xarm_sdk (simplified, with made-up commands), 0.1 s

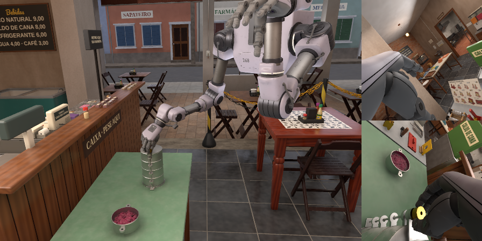R 413 -411 1025, 9 -29 -95, 96 29 0, 20, tips 14 29 124, 22 64 125, 5 63 126, -11 40 65, -27 38 59. L 566 291 1588, 57 5 -82, -82 -2 -57, 96, tips 15 12 123, 26 -105 124, 5 -106 125, -16 -106 122, -40 -102 103. Base. Camera 1082 676 1601, -60 -74 -31, -77 64 -3
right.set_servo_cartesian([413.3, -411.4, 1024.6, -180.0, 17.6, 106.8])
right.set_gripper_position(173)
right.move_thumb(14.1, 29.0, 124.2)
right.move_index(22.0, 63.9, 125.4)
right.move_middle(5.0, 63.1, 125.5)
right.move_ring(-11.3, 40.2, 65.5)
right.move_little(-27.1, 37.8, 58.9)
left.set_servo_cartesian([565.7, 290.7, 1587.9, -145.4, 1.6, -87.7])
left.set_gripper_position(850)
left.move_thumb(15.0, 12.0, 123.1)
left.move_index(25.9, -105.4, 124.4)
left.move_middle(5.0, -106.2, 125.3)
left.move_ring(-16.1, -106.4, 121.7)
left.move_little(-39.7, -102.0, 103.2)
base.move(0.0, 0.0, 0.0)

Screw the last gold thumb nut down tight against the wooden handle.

right.set_servo_cartesian([415.3, -410.3, 1023.9, -179.6, 17.9, 83.2])
right.set_gripper_position(29)
right.move_thumb(17.6, 50.3, 116.7)
right.move_index(20.9, 53.7, 121.5)
right.move_middle(5.0, 53.0, 120.8)
right.move_ring(-11.3, 40.2, 63.0)
right.move_little(-27.1, 37.7, 56.4)
left.set_servo_cartesian([565.6, 290.8, 1588.4, -145.5, 1.7, -87.7])
